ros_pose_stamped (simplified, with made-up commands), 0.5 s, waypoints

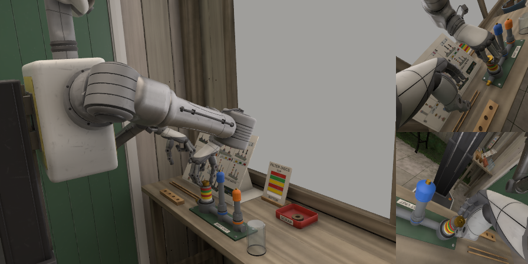R 519 115 130, 1 1 -100, -99 16 -1, 33, tips 15 26 134, 26 75 135, 7 76 136, -11 44 71. L 499 267 182, 4 -3 -100, -87 49 -5, 59, tips 12 -13 134, 26 -88 135, 7 -88 136, -11 -44 71. Base. Camera -111 -901 585, 50 84 -21, 85 -53 -7
right_pose: {position: {x: 0.5187, y: 0.1148, z: 0.1298}, orientation: {x: -0.647, y: 0.762, z: 0.001, w: 0.006}}
right_gripper: {position: 0.0330}
right_thumb: {thumb_x: 0.0145, thumb_y: 0.0261, thumb_z: 0.1343}
right_index: {index_x: 0.0257, index_y: 0.0751, index_z: 0.1352}
right_middle: {middle_x: 0.0070, middle_y: 0.0756, middle_z: 0.1356}
right_ring: {ring_x: -0.0106, ring_y: 0.0436, ring_z: 0.0710}
left_pose: {position: {x: 0.4988, y: 0.2665, z: 0.1816}, orientation: {x: -0.502, y: 0.864, z: -0.022, w: 0.013}}
left_gripper: {position: 0.0593}
left_thumb: {thumb_x: 0.0124, thumb_y: -0.0129, thumb_z: 0.1342}
left_index: {index_x: 0.0260, index_y: -0.0884, index_z: 0.1353}
left_middle: {middle_x: 0.0071, middle_y: -0.0883, middle_z: 0.1356}
left_ring: {ring_x: -0.0106, ring_y: -0.0435, ring_z: 0.0714}
base: {forward: 0.0000, left: 0.0000, turn_left: 0.000}

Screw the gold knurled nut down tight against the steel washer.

right_pose: {position: {x: 0.5182, y: 0.1152, z: 0.1315}, orientation: {x: -0.789, y: 0.614, z: -0.001, w: -0.001}}
right_gripper: {position: 0.0206}
right_thumb: {thumb_x: 0.0157, thumb_y: 0.0322, thumb_z: 0.1343}
right_index: {index_x: 0.0257, index_y: 0.0699, index_z: 0.1353}
right_middle: {middle_x: 0.0070, middle_y: 0.0685, middle_z: 0.1357}
right_ring: {ring_x: -0.0107, ring_y: 0.0432, ring_z: 0.0704}
left_pose: {position: {x: 0.4986, y: 0.2658, z: 0.1820}, orientation: {x: -0.502, y: 0.865, z: -0.023, w: 0.013}}
left_thumb: {thumb_x: 0.0127, thumb_y: -0.0126, thumb_z: 0.1342}
left_index: {index_x: 0.0260, index_y: -0.0886, index_z: 0.1353}
left_middle: {middle_x: 0.0071, middle_y: -0.0885, middle_z: 0.1356}
left_ring: {ring_x: -0.0106, ring_y: -0.0433, ring_z: 0.0708}
